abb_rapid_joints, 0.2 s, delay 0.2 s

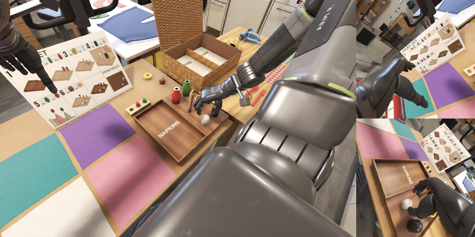R joints -9 128 -54 121 49 25 29, 252 -444 110, 0 0 -100, 81 59 0, 43, tips 15 18 125, 23 75 126, 7 76 125, -10 40 66, -21 39 59. L joints 87 1 -57 83 41 -108 61, 532 -52 344, -1 0 -100, -100 0 1, 96, tips 15 12 123, 21 -106 124, 4 -106 125, -13 -107 122, -28 -104 102. Torso joints 288. Base. Head -46 52. Camera 65 -57 610, 40 -44 -80, -72 -70 3
T_ROB_R: MoveAbsJ [-8.8,127.9,-54.0,121.0,49.4,25.0,29.3], vmax, fine, tool0;
T_ROB_R: g_MoveTo 42.7;
T_ROB_R: Set_thumb [15.1,17.8,124.6];
T_ROB_R: Set_index [23.4,75.3,125.5];
T_ROB_R: Set_middle [6.7,75.9,124.9];
T_ROB_R: Set_ring [-9.8,40.4,66.1];
T_ROB_R: Set_little [-21.4,38.8,59.4];
T_ROB_L: MoveAbsJ [86.9,1.4,-57.2,83.0,41.4,-107.6,60.7], vmax, fine, tool0;
T_ROB_L: g_MoveTo 96.0;
T_ROB_L: Set_thumb [15.1,12.0,123.1];
T_ROB_L: Set_index [21.1,-105.7,124.2];
T_ROB_L: Set_middle [4.0,-106.2,125.3];
T_ROB_L: Set_ring [-12.5,-106.9,121.6];
T_ROB_L: Set_little [-28.1,-104.4,102.2];
Set_torso [288.2];
Set_base [0.0,0.0,0.0];
Set_head [-45.9,51.5];

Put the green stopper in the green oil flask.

T_ROB_R: MoveAbsJ [8.3,121.8,-50.8,132.8,59.1,-1.0,29.9], vmax, fine, tool0;
T_ROB_R: g_MoveTo 42.6;
T_ROB_R: Set_thumb [15.2,17.3,124.6];
T_ROB_R: Set_index [23.4,75.1,125.5];
T_ROB_R: Set_middle [6.6,75.5,124.8];
T_ROB_R: Set_ring [-9.9,40.5,65.6];
T_ROB_R: Set_little [-21.4,39.5,59.1];
T_ROB_L: MoveAbsJ [86.9,1.2,-57.4,82.9,41.3,-107.6,60.8], vmax, fine, tool0;
Set_base [0.0,0.1,0.0];
